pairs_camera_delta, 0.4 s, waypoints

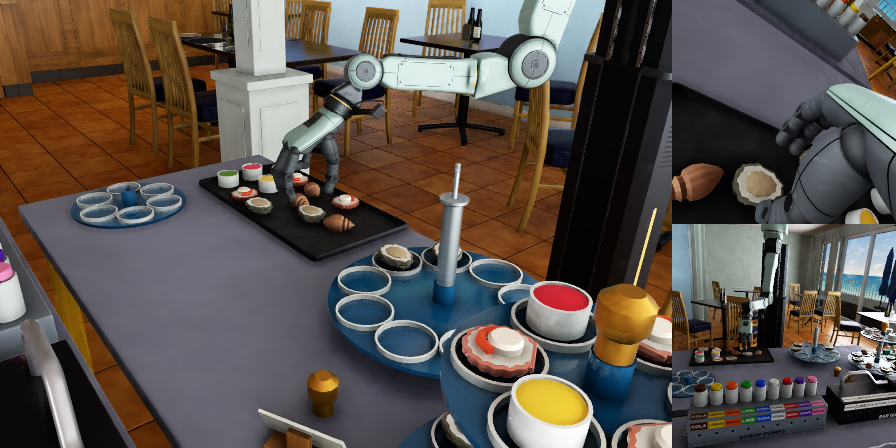R -56 -74 1193, -2 90 43, -91 15 -37, 66, tips 19 14 148, 31 99 150, 8 99 150, -13 48 80. Base. Camera 517, 1 -90 -43

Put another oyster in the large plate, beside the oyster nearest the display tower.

position x=+2 y=+8 z=+6 rotation rx=+0.0 ry=-3.0 rz=-1.9 grip=-1 thumb thumb_x=+0 thumb_y=+0 thumb_z=+0 index index_x=+0 index_y=+0 index_z=+0 middle middle_x=+0 middle_y=+0 middle_z=+0 ring ring_x=+0 ring_y=+0 ring_z=+1 | base forward=+0 left=+0 turn_left=+0.0
